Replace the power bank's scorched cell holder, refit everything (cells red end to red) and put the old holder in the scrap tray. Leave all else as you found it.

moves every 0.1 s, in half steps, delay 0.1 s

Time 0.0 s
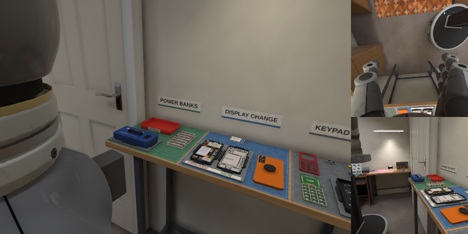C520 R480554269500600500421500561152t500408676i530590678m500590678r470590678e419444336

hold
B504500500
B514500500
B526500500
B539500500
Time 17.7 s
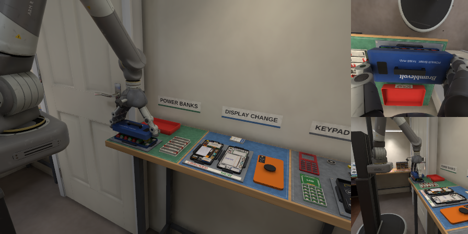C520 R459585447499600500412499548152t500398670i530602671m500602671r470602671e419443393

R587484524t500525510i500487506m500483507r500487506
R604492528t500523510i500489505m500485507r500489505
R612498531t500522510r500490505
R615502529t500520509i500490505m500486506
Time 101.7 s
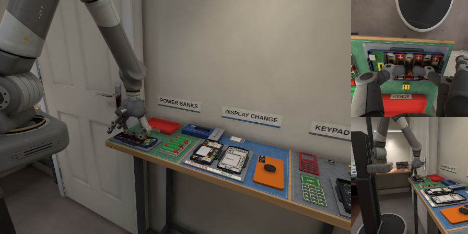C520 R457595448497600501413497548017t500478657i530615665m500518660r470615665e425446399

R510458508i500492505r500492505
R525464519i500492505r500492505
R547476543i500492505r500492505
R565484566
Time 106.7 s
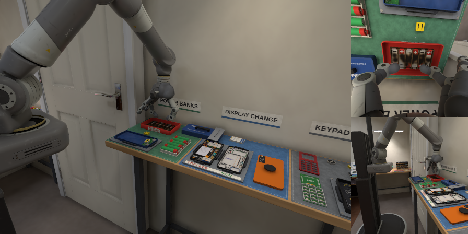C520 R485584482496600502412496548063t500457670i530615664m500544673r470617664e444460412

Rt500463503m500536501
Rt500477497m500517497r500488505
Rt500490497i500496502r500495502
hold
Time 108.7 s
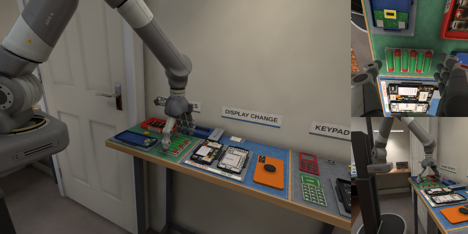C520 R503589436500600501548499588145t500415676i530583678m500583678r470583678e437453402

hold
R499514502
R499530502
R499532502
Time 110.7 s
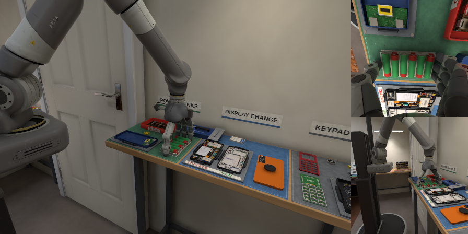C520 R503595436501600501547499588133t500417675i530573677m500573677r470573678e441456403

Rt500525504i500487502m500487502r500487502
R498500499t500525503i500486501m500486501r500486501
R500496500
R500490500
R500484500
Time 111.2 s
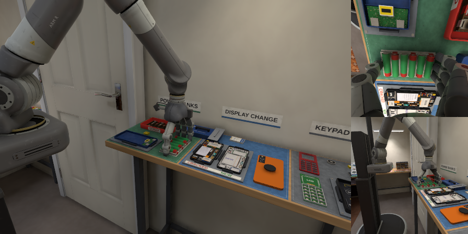C520 R502595436500600501547499588130t500419676i530572678m500572678r470572678e440455403

hold
hold
R500496500
hold
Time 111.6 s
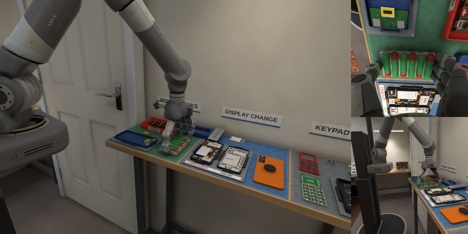C520 R502593436501600501547499588130t500418676i530571678m500571678r470571678e439455403

R496494501500504500500
R475484504500524500500
R452472512501548503500
R431470517501564503500
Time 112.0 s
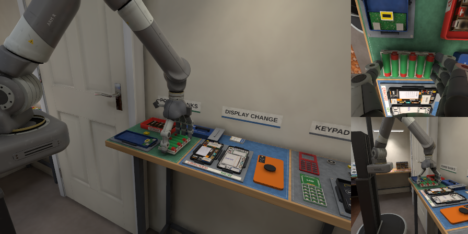C520 R501592437500600501554499584130t500418676i530571678m500571678r470571678e437453403

R422478519501572503500
R422484519501574503500
R422486519503574503500
R422490519503574503500
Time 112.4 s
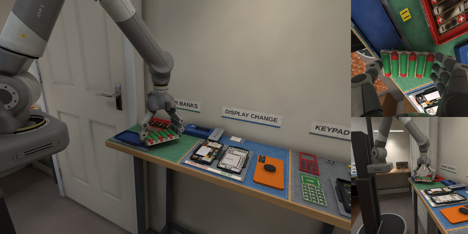C520 R484587441500600503589499545130t500418676i530571678m500571678r470571678e424446406

R422494519503574505500
R422496520501574504500
R422500520501572504500
R429508517503564503500
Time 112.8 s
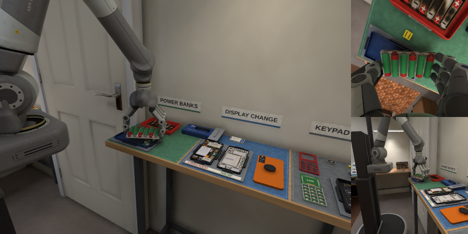C520 R467585445500600504599500489130t500418676i530571678m500571678r470571678e412442407

R446516512501552503500
R470512507501530503500
hold
hold
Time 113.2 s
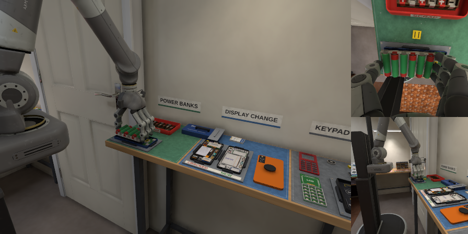C520 R455588449501600506588502452130t500418676i530571678m500571678r470571678e407441408

hold
Rm500503500
Rm500505500
R500498500i500487502m500512497
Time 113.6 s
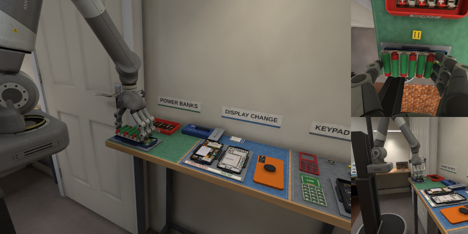C520 R455588449500600506588502452131t500419676i530572678m500573678r470572678e407441408

Rt500523503m500512497
Ri500485502m500512497r500485502
Rm500512496
Ri500484502m500512496
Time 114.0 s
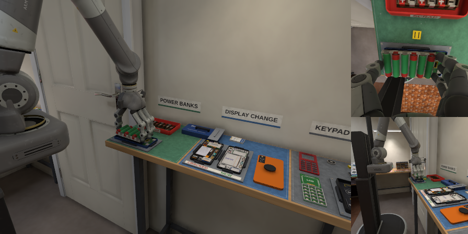C520 R455588449500600506588503452143t500421676i530574678m500587675r470574677e407441408

Rm500512495
Rt500521503m500510496
hold
hold
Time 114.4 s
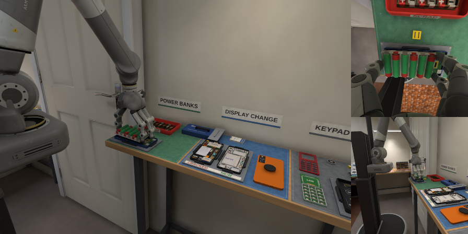C520 R455588449500600506588503452152t500421676i530574678m500600670r470574677e407441408

hold
R500502500502502501500
R499508502
R498510499
R498506499
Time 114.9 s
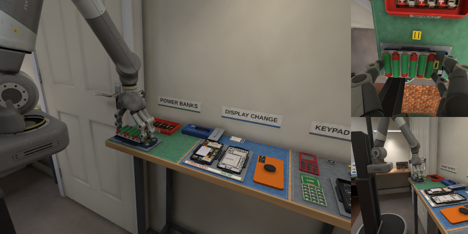C520 R455589449500600507587503451152t500421676i530574678m500602669r470574677e408441409

R499502496
R500500494
R501500496497500501500
R502502501492500504500
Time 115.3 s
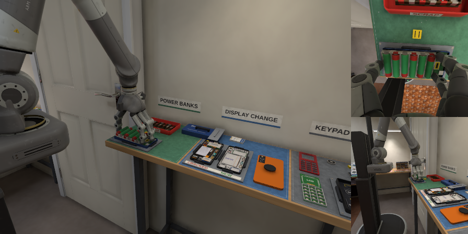C520 R455590448500600507587503452152t500421676i530574678m500602669r470574677e408441409

R502504501491500503500
R501504503492500504500e516506509
R499502502
hold
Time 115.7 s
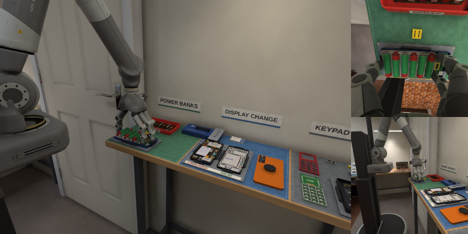C520 R455591448497600501587503452152t500421676i530574678m500602669r470574677e411443412

R500500500
hold
R500500500
hold
Rt500500501i500501501m500505498r500498501
Rt500505503
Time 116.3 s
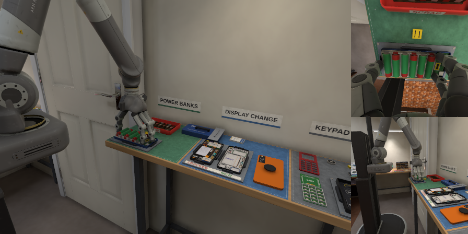C520 R455592449498600501587502451152t500420676i530574678m500602669r470574677e411443412

Rt500508504i500500502m500505498r500496502
Rt500508504i500500501m500504498r500494502
Ri500499501m500504498r500492502
Rt500501501i500498500m500504498r500492501
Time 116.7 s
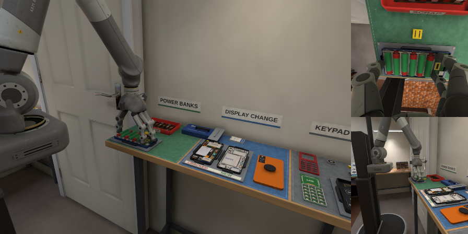C520 R455591449498600501587503452152t500422678i530575679m500608667r470573679e411442412

hold
hold
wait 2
R497502503
R494500504
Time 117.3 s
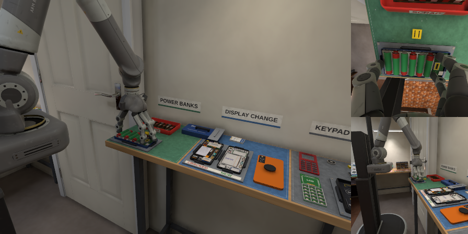C520 R456591448497600501587503452152t500420678i530574679m500611665r470572679e411442411

R492500504t500493496i500500499m500503498r500501499
Rt500487494m500503499
R497498501t500486494i500500499m500503499r500498499
R503490497t500495498i500498499m500502499r500495500
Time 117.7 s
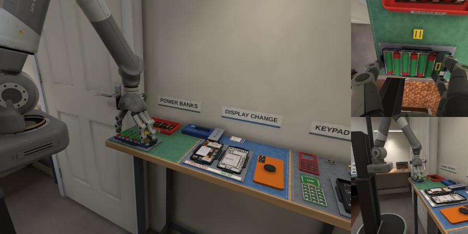C520 R455591449497600501587503452152t500416676i530576678m500613664r470575678e411442412

R506468496t500502501i500497500m500504498r500493501
R505452497r500497501
R503466499t500503502i500500501m500504498r500501501
R502488501i500501501m500504497
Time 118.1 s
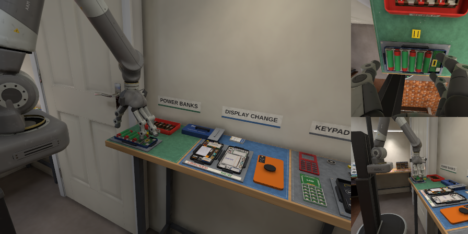C520 R456585448497600501587503451152t500412675i530573677m500618662r470570678e407441408

Rm500505497r500502500
Rm500505496
Rr500501500
Rt500499501i500508499m500496503r500509499
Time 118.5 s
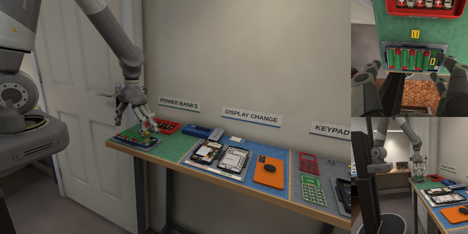C520 R456583448497600501587503451152t500413676i530575678m500624658r470572678e406440408

Rt500497500i500522495m500485511r500521496
Rt500495500i500539486m500474517r500538488
Rt500495500i500537483m500472517r500537485
Rt500497500i500525486m500480511r500527485
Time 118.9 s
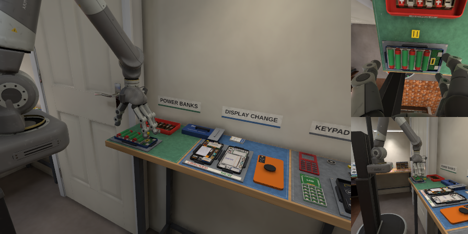C520 R456583448497600501587503451152t500410676i530596674m500611667r470593675e406440408

Rr500513491
Ri500506495r500509493
Ri500505496r500505496
R500496500t500504500m500495500r500504497
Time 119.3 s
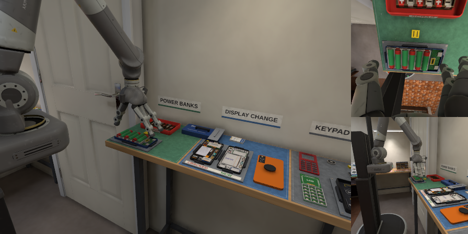C520 R456583448497600501587503451152t500407676i530621660m500592678r470621660e406440408

R511470499t500512500m500487500
R522444503
R539438523498492499500t500510499m500489499
R551448544498480499500t500508499m500489499
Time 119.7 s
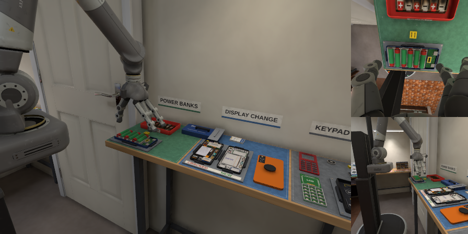C520 R458577449497600501587503451140t500417677i530625656m500580678r470625657e403439405

R544482550498456499500t500507500m500488500
R529514541501434498500t500507500m500487500
R514526528501424498500t500507500m500487501
R506526519501424498500t500507499m500487500
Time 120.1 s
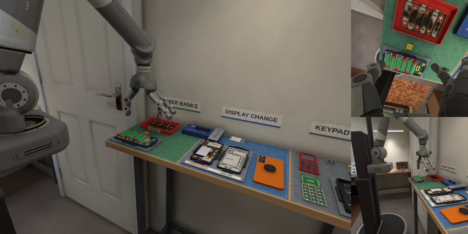C520 R467572458498600500598502481117t500425676i530625656m500566678r470625657e409441409

R503524511501424496500t500508500m500488500
R501522509501424496500t500508500m500488500
R499520508503424499500t500509500m500488494
R500518506503424499500t500510500m500488489
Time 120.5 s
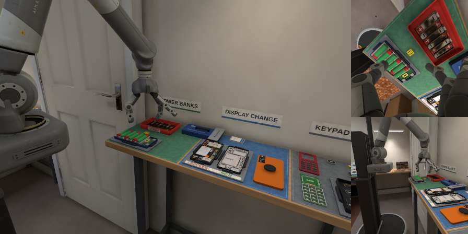C520 R468578461500600499592500540094t500434676i530625656m500551678r470625657e413443412

R501518504503424499500t500510500m500487483
R499518504503424499500t500510500m500489488
R501518504503424499500t500510500m500490493
R499516504503424499500t500511494m500492498
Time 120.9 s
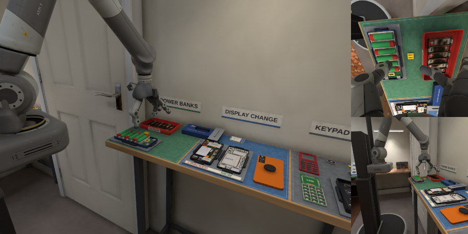C520 R468582462501600501554498584066t500444676i530625656m500534662r470625657e417444411

R499516502503424499500t500512489m500495499
R499516502503426499500t500512485m500497500
R499516502504424501500t500513487e530510485
R497516501504424501500t500510491m500499500e533512483
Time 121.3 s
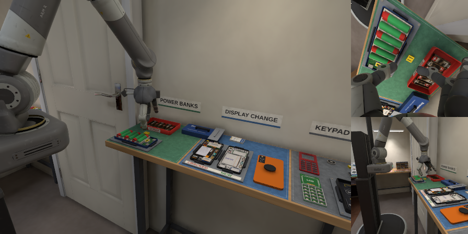C520 R468585463500600504498496600044t500459667i530625656m500527660r470625657e421446410

R499518502502424501500t500507496e533514488
R499518504502424501500t500505499
R497518503501424503500t500495504i500499501m500496498r500499501
R497520501501428503500t500503501m500499500r500499500
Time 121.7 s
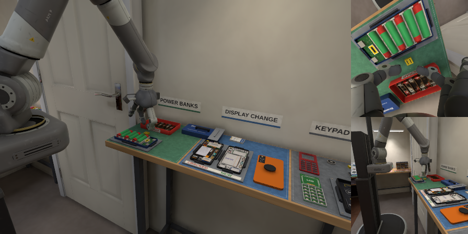C520 R468589464497600505442494581033t500470657i530625656m500526660r470625657e429449407

R499526502502446501500
R499530502502468501500r500501499
R499520502500486500500t500502499m500501500
R500506500r500501500
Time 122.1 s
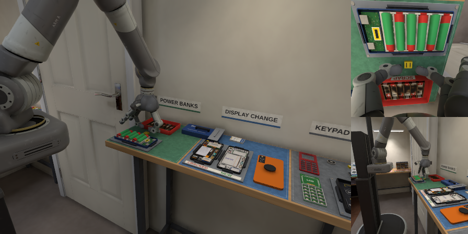C520 R467595464494600504414493550030t500471659i530624657m500525660r470624657e436453406

hold
hold
R500516500
R500528500
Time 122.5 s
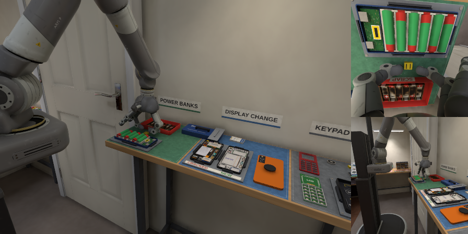C520 R467596464494600503413493549030t500472658i530624657m500525660r470624657e436453406

R500522500
hold
hold
Rt500504501m500495500
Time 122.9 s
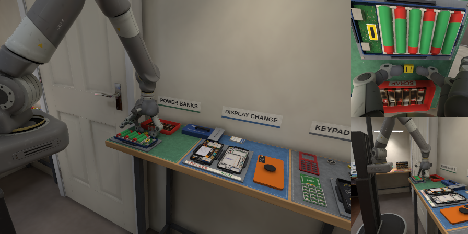C520 R467599464494600503413493549029t500473657i530624657m500525660r470624658e438455408

hold
Rm500495500
Rt500503501m500495500
Rm500495500
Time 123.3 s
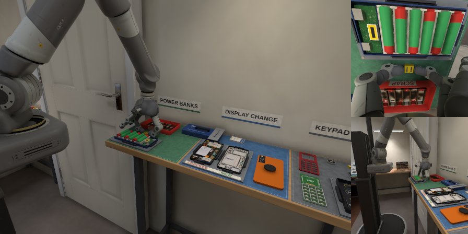C520 R468599464494600503413494549022t500476657i530624657m500521660r470624658e438455408

Rt500502501m500495500
Rt500500499m500497498
Rt500504498i500495504m500491495r500497502
Rt500508496i500493506m500486491r500493506
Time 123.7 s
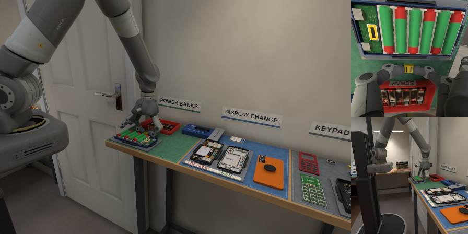C520 R468599464494600503413494549018t500477657i530624657m500518660r470624658e438455408

Rt500509496i500492506m500485492r500491508
Rt500510496i500492506m500485492r500493506
Ri500492506m500485493r500494504
R500492500i500492505r500495503
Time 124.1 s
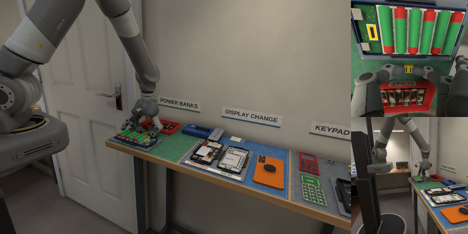C520 R467599464494600503413493549015t500477656i530615665m500516659r470613666e439455408

R500472500502502501500t500510496i500492505r500496502
R503456492502518501500t500511495i500492505m500484492
R502452480500546500500i500492505
R506458470500564500500i500492505r500505497
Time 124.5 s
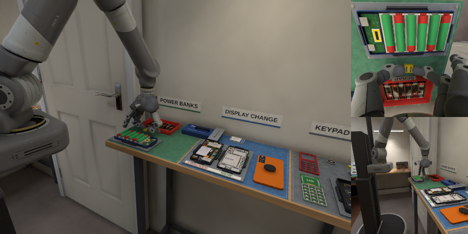C520 R468593463494600505419493558015t500478657i530605671m500516659r470603674e435452405

R506472464499568502500
R507484460499568502500
R509490459500570500500
R507492460500568500500
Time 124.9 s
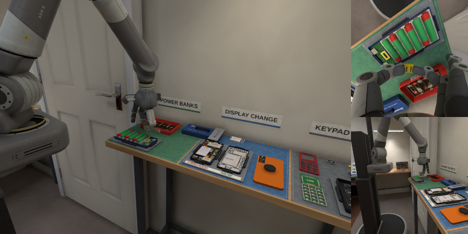C520 R469587455497600507460493591015t500478657i530599675m500516660r470607671e425446402

R507496460497568501500
R509502459497568501500
R507508458500568500500
R504514461500564500500
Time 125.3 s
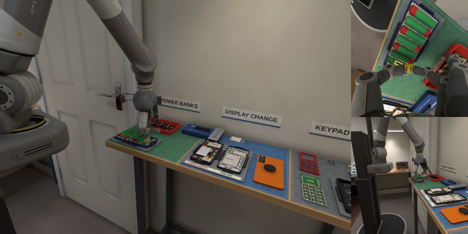C520 R471587446500600507512493599015t500478657i530598675m500516660r470608670e419444402

R504522470498558499500
R504522482498542499500
R503512492500518500500
R499502497500504500500
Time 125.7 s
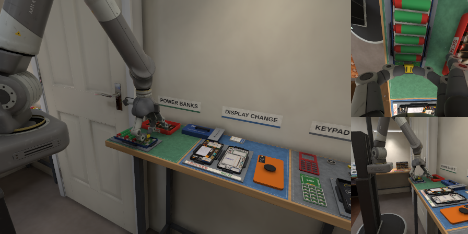C520 R472591440503600506548493588015t500478657i530598675m500516660r470608670e419444403

hold
hold
Ri500509495r500504497
Ri500510494
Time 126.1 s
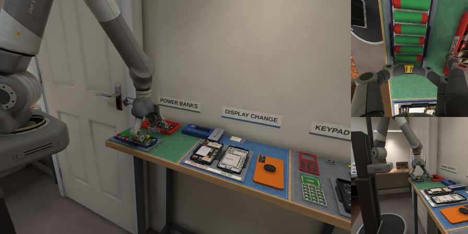C520 R472591440503600506548493587015t500478657i530598675m500516660r470608670e419444403

Ri500510494
Ri500510493r500504497
Ri500510493
Ri500510493
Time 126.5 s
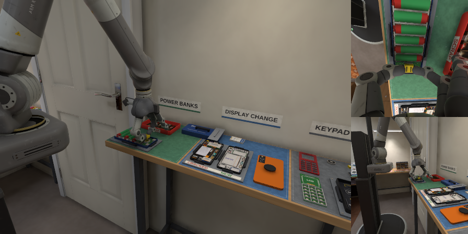C520 R472591440503600506548493587015t500478657i530611667m500516660r470608670e419444403

Ri500509493
Ri500508493
hold
hold
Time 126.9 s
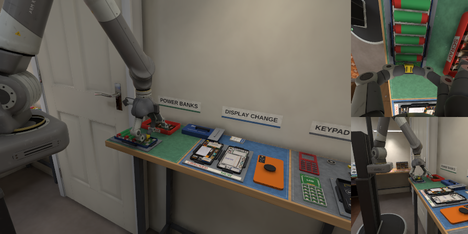C520 R472591440503600506548493587015t500478657i530622659m500516660r470608670e419444403

R500510500499500497500i500503497r500507495
R499518502497500497500
R499516502
R502510501498500499500r500506495
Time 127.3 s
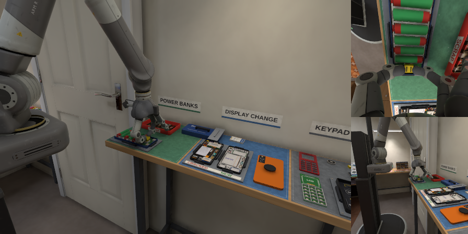C520 R471594440504600504548494588015t500478657i530626656m500516660r470613667e420444404

R500510500r500506495
R500514500r500506495
R500516500
R500518500
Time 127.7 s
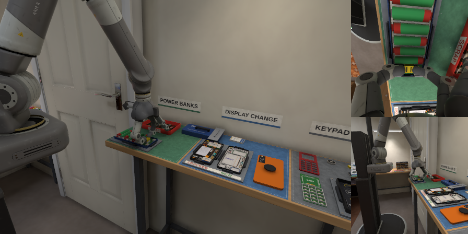C520 R472595440505600504548494587015t500478656i530626655m500517659r470617664e422445405

R500518500r500506495
Rr500506495
R499508502r500506495
R499502502r500506494
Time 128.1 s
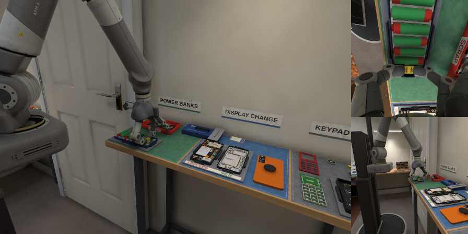C520 R472595440505600504548494587015t500478656i530626655m500517659r470622659e422445405

R500496500
R500492500
hold
R500496500
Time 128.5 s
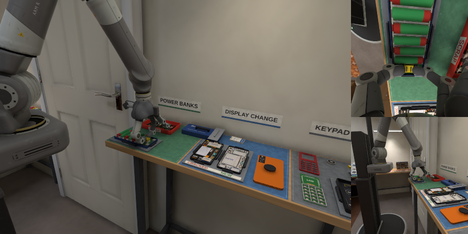C520 R472594440504600504548495587015t500478657i530626655m500516660r470623658e421445405

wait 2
R500498500t500505497m500492496r500503498
R500500500t500500499m500499500r500501500
Rt500498500m500501500
R500498500t500497500m500503500r500499501
R500496500t500496500m500504500
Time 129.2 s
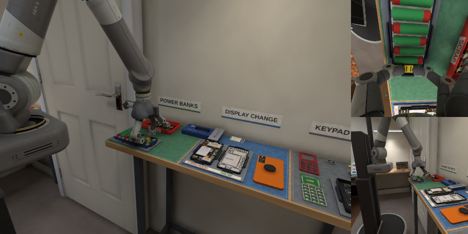C520 R472594440504600504548494587017t500477657i530626655m500517660r470624657e421445405

R500494500t500494500m500508500
R500492500t500496500i500499501r500501499
R502488501
R510476501500492500500t500500501
